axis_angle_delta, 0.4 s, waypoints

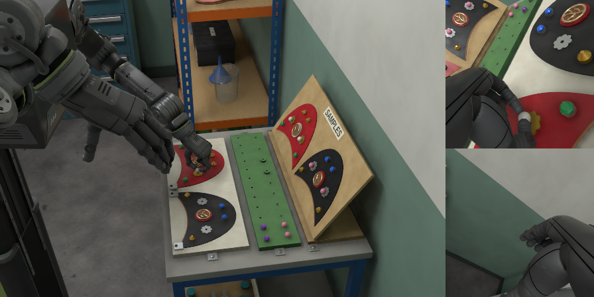R 364 -389 546, 0 0 -100, 100 0 0, 81, tips 13 -10 103, 18 89 104, 3 90 105, -11 90 102, -24 88 86. L 372 224 16, 0 0 -100, -91 41 0, 4, tips 15 -26 90, 15 -48 92, 6 -38 53, -8 -36 47, -19 -35 43. Base. Camera 517 -871 923, -5 80 -60, 100 5 -2

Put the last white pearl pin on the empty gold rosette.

right position: 0.0 0.0 0.0
left position: 0.0 0.0 0.0; rotation: 0.45 -0.17 -0.88 0.7; gripper: 0.9; thumb: 0.0 0.3 0.0; index: -0.1 -0.3 0.0; middle: 0.0 0.0 0.0; ring: 0.0 0.0 0.0; little: 0.0 0.0 0.0
base: 0.0 0.0 0.0
